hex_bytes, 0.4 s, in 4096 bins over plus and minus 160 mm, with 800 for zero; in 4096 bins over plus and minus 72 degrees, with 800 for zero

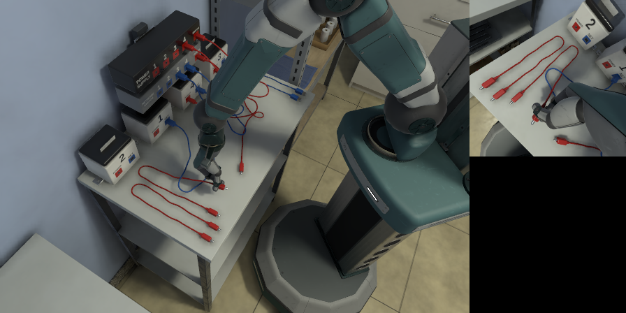R 4 779 452, 56 78 -26, -70 62 35, 0, tips 44 52 115, 20 46 121, 5 40 64. Base. Camera 841, 4 82 56, 100 -5 0

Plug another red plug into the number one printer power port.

76584E6AB7D26605C2FFF800800800800800800800800800800800800
